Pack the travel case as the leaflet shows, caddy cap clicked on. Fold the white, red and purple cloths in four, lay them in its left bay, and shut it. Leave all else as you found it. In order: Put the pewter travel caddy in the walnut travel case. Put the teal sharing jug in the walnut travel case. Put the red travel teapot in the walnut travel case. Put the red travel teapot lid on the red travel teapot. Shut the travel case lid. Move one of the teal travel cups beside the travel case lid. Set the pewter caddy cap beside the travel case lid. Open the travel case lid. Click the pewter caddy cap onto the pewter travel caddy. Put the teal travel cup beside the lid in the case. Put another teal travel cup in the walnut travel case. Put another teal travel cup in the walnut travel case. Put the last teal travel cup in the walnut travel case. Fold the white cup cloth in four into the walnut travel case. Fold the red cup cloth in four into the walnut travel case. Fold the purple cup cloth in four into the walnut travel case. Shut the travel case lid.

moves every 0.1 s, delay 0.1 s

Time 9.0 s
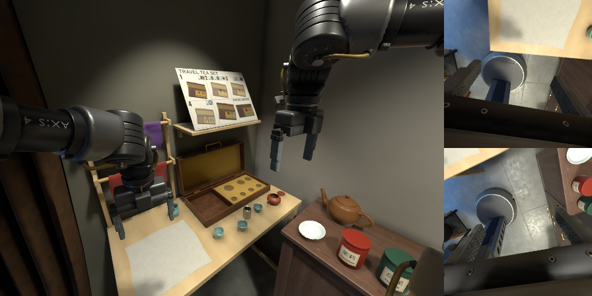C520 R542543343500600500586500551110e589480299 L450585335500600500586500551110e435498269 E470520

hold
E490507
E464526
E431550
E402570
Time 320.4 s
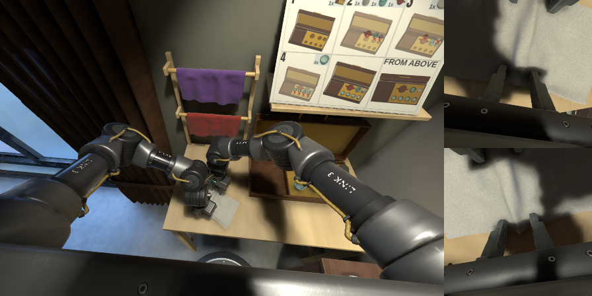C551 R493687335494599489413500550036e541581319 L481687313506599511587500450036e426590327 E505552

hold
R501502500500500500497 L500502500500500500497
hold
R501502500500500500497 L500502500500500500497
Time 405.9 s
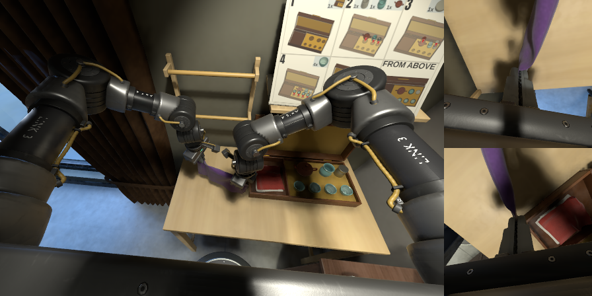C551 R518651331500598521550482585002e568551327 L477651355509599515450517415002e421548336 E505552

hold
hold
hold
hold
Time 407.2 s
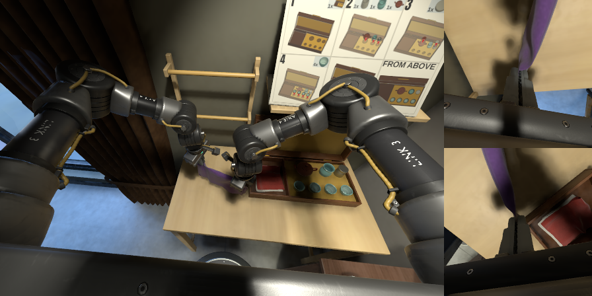C551 R518656330500598520550483585002e568554327 L477656354508599514450516415002e422552336 E505552

R494513490 L494513490
R492511488501499500500 L493511487
R493511487 L492511487
R493511488501500500500 L492511488501500499500
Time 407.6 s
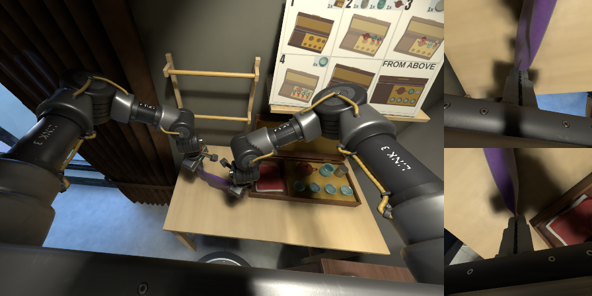C551 R516662327499598520550483585002e566560327 L474661351508599514450516415002e420556335 E505552

R493511488 L493511489
R493512488501500500500 L493512488
R493511488 L493511488
R493511487501500500500e486508498 L493511488501500500500
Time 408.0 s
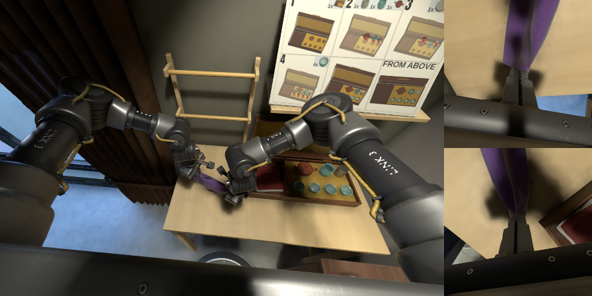C551 R513666322499598521550482585002e562565326 L471666346509599515450517415002e417560334 E505552

R493511488e486509497 L493511487501500499500
R493511488501500500500 L493512487
R493511488501500500500 L493511488e495506498
R493511488 L493511488501500500500e495507498
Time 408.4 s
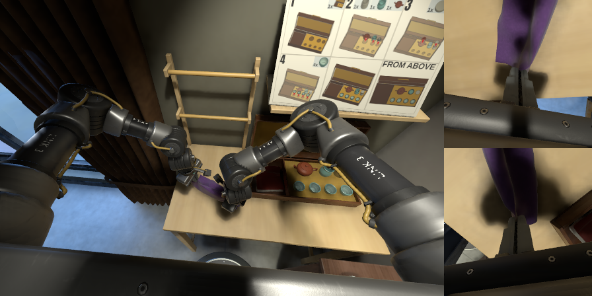C551 R510671317499597522550481585002e557569325 L469671341510598516450518415002e414564333 E505552

R493512488501500500500e492519494 L493511488e490514495
R494512488e496524493 L493512487e485520492
R493511488501500500500e495521493 L493511488501500499500
R493511488501500500500 L493511488
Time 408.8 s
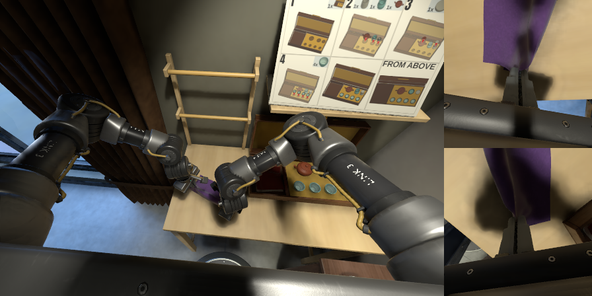C551 R507676312499597524549480585002e554576323 L466675336510598517450519415002e410569331 E505552

R493511488 L493511488
R493511488501500500500 L493511488
R493511488 L493511488501500500500
R493511488501500500500 L493511488
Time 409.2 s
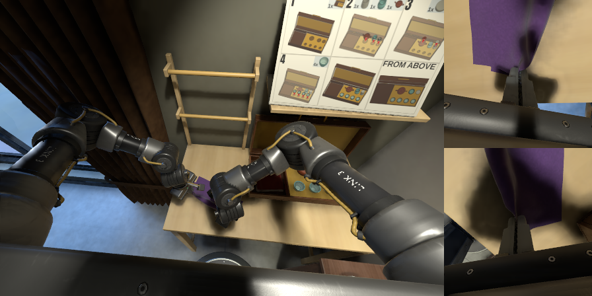C551 R504680307499597525549479584002e550582320 L463680331510598518451520415002e406574329 E505552

R493511488501500500500e492517491 L493512488501500499500
R493512488501500500500e496523489 L493511488e487514490
R494511488501500500500e496520489 L493510488e485517488
R496507493 L496506493e490512491
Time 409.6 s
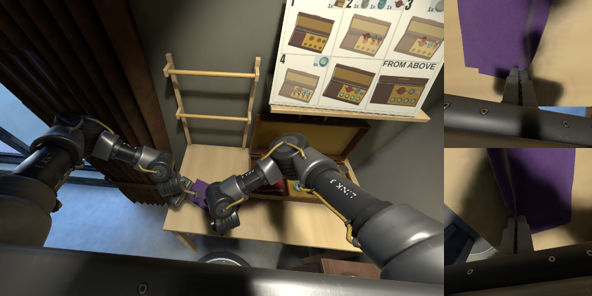C551 R502685302499597526549478584002e547589316 L460685326511598519451522416002e403579326 E505552

R498502497
hold
hold
hold
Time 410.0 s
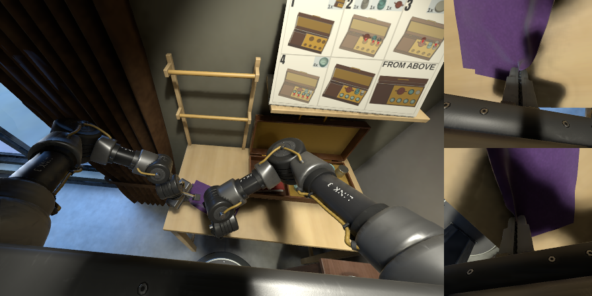C551 R501687301499596527549477584002e546592315 L459686325511598519451522416002e400582324 E505552

L500500499
hold
R500500499 L499501498
R499500499 L498501496
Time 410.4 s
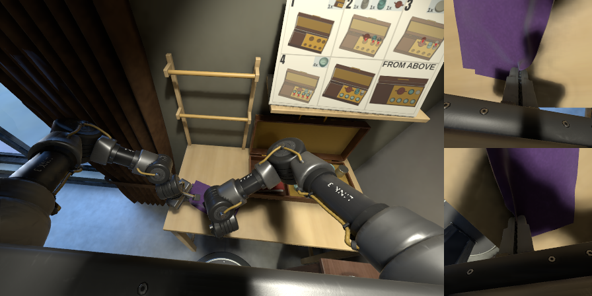C551 R501687301499596527549477584002e546592315 L459686325511598519451522416002e400582324 E505552

R499500498 L497501495
R499500498 L497501496
R499500497 L497501496
R499500498 L497501496
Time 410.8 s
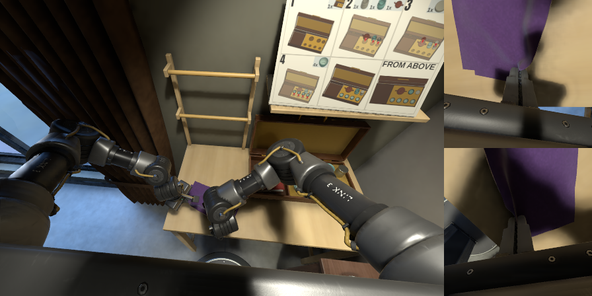C551 R500687300499596527549477584002e545592315 L458686323511598519451522416002e399583323 E505552

R499501498 L497501495
L498501496
R499500499 L499501497
hold
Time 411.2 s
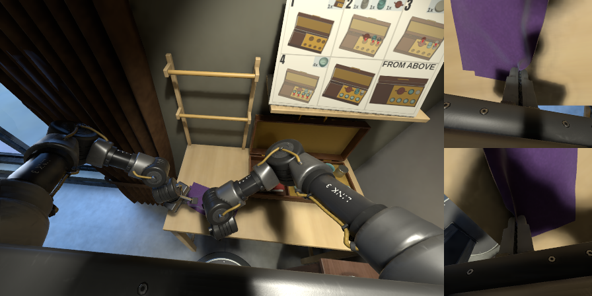C551 R500687300499596527549477584002e544593314 L457686322511598519451522416002e398583322 E505552

hold
hold
R500500500500500500524 L500501500500500500524
hold
hold
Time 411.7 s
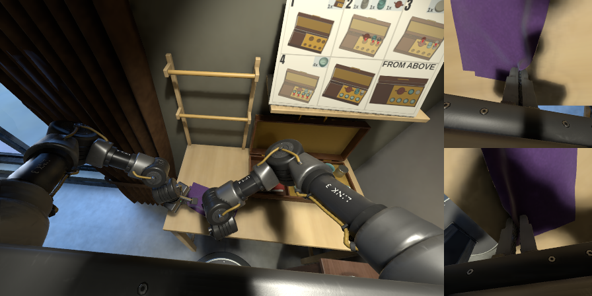C551 R500687299499596527549477584015e544593314 L457686322511597519451522416003e397583322 E505552

hold
hold
hold
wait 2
R499495499 L500494500
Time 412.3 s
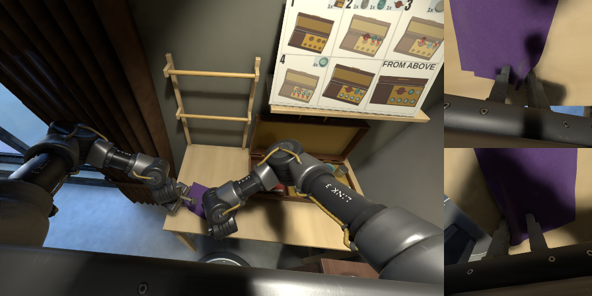C551 R500687299499596527549477584026e544593314 L457687322511598519451522416026e398583322 E505552

R499490498500499500500 L500489499
R499487498 L500487500500499501500
R499487498499499500500 L499487500499499501500
R499487497 L500486500
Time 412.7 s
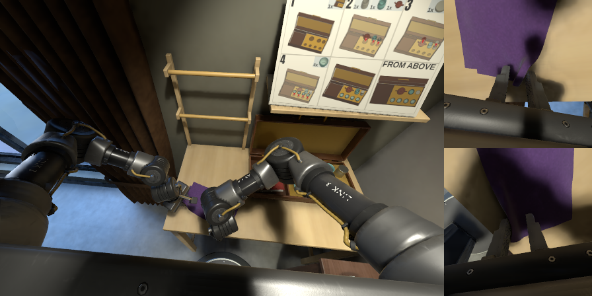C551 R500684299499596527549477584026e544591315 L457683322511598519451522416026e398581323 E505552

R499488498499499501500 L500487500499499500500
R499492498 L500492500
hold
hold
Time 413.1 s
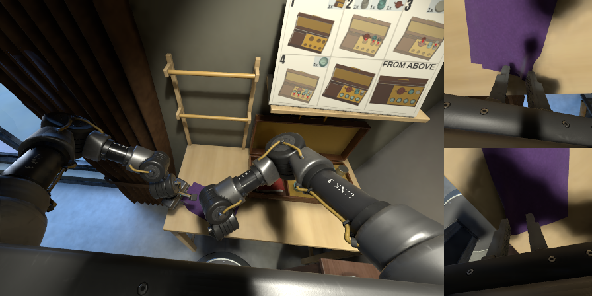C551 R499679298497597525548479585026e544588316 L457679322510598518452521415026e397578324 E505552

R500500500
hold
R500499505499496500524 L502499497499496500524
R501497514498489502500 L505497492497490500500
R502496521497484503500 L508496489495485499500
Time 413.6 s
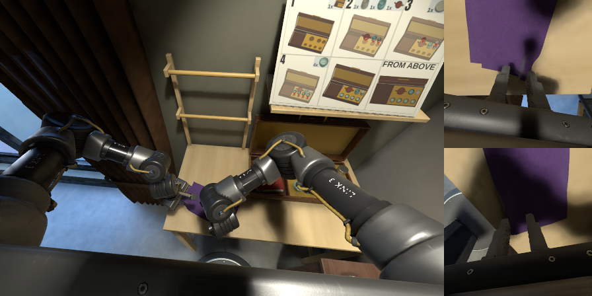C551 R499679299497597524544480587026e545588317 L458678321510598517456520413026e398578324 E505552

R502496523497482504500 L510496489494483499500
R500496521496482503500 L510496490495482499500
R498496520496482503500 L510496491495482498500
R497496518497481503500 L509497491496482498500e511502506
